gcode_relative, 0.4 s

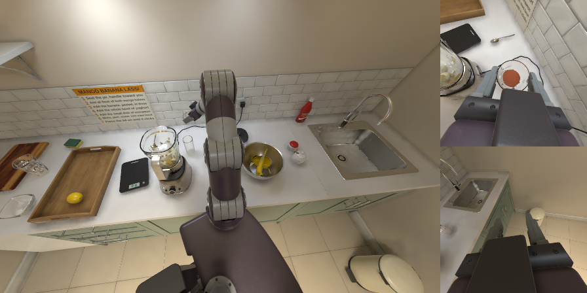R 490 -307 1301, 88 0 -47, 0 -100 0, 51. L 122 709 1237, -40 60 -69, 81 58 3, 66. Base. Head 62 52. Camera -24 68 1776, 29 55 -79, 88 -47 0

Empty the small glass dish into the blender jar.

T1 G91 G1 X-0.3 Y0.1 Z0.2
T2 G91 G1 X-50.2 Y-50.1 Z60.6 A-0.3 B0.1 C6.3 S60.9
